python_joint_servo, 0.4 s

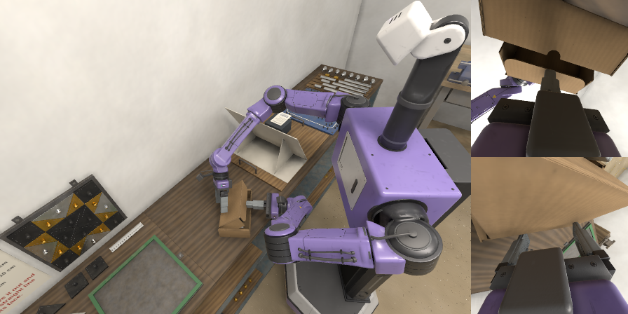R joints 90 29 61 76 -37 -49 -166, 571 -68 86, 2 53 -85, -39 78 48, 90. L joints 72 -4 47 96 -140 -136 6, 448 -59 108, 100 -7 -5, 6 99 -11, 0. Torso joints 818. Base. Camera 386 493 976, 12 -69 -72, -99 -8 -9
right.servo_j([1.565, 0.511, 1.063, 1.321, -0.639, -0.850, -2.900])
right.gripper.move(0.090)
left.servo_j([1.256, -0.078, 0.829, 1.680, -2.448, -2.370, 0.108])
left.gripper.move(0.000)
torso.move(0.818)
base.move(0.000, 0.000, 0.000)

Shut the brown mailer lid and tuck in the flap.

right.servo_j([1.561, 0.509, 1.064, 1.318, -0.644, -0.848, -2.900])
left.servo_j([1.243, -0.088, 0.803, 1.639, -2.468, -2.371, 0.126])
